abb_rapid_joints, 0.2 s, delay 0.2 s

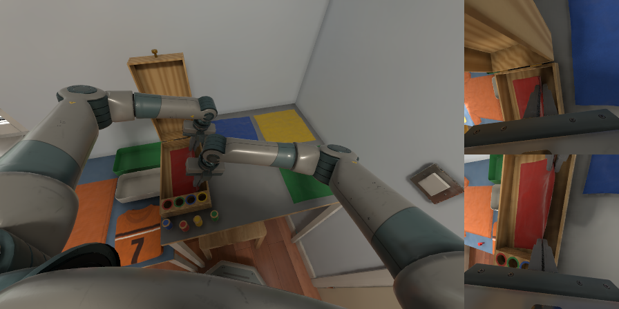R joints 62 1 -89 98 60 -72 74, 447 218 38, -1 37 -93, 37 -86 -35, 2. L joints 78 34 -102 91 -112 91 -97, 625 293 37, 0 37 -93, 37 -86 -35, 8. Torso joints 906. Base. Head 10 52. Camera 131 15 677, 60 11 -79, 17 -98 0
T_ROB_R: MoveAbsJ [61.9,1.5,-89.3,98.3,60.2,-72.0,74.2], vmax, fine, tool0;
T_ROB_R: g_MoveTo 2.3;
T_ROB_L: MoveAbsJ [77.9,34.3,-101.6,91.3,-111.8,91.2,-97.0], vmax, fine, tool0;
T_ROB_L: g_MoveTo 7.9;
Set_torso [906.1];
Set_base [0.0,0.0,0.0];
Set_head [10.0,52.0];

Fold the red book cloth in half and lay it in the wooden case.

T_ROB_R: MoveAbsJ [61.8,1.8,-89.5,98.3,60.1,-72.2,74.0], vmax, fine, tool0;
T_ROB_R: g_MoveTo 1.8;
T_ROB_L: MoveAbsJ [77.5,33.9,-101.5,91.0,-112.1,90.6,-96.7], vmax, fine, tool0;
T_ROB_L: g_MoveTo 7.6;
Set_base [0.1,-0.1,0.0];
Set_head [9.8,51.9];
